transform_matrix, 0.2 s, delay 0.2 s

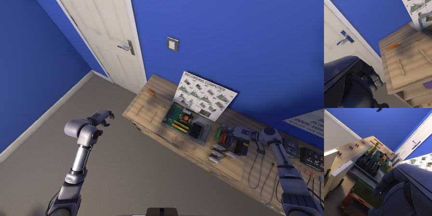R 358 -499 119, 6 11 -99, 48 87 12, 24, tips 15 28 125, 22 66 125, 5 67 125, -11 40 66, -27 37 59. L 432 342 246, 0 0 -100, -97 26 0, 32, tips 15 -23 124, 23 -71 125, 5 -70 125, -11 -40 66, -27 -38 59. Base. Head 0 66. Camera 220 0 926, 41 0 -91, 0 -100 0
right matrix: -0.877 0.476 0.058 0.358 0.480 0.871 0.108 -0.499 0.001 0.122 -0.993 0.119; gripper: 0.024; thumb: 0.015 0.028 0.125; index: 0.022 0.066 0.125; middle: 0.005 0.067 0.125; ring: -0.011 0.040 0.066; little: -0.027 0.037 0.059
left matrix: -0.261 -0.965 -0.001 0.432 -0.965 0.261 0.000 0.342 0.000 0.001 -1.000 0.246; gripper: 0.032; thumb: 0.015 -0.023 0.124; index: 0.023 -0.071 0.125; middle: 0.005 -0.070 0.125; ring: -0.011 -0.040 0.066; little: -0.027 -0.038 0.059
base: 0.000 0.000 0.000
head: 0.002 1.148

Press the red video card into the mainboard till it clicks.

right matrix: -0.873 0.484 0.058 0.358 0.488 0.868 0.097 -0.498 -0.003 0.113 -0.994 0.096; thumb: 0.015 0.027 0.125; index: 0.023 0.066 0.125; little: -0.028 0.037 0.059
left thumb: 0.016 -0.023 0.124; index: 0.022 -0.070 0.125; middle: 0.005 -0.071 0.125; ring: -0.012 -0.040 0.065
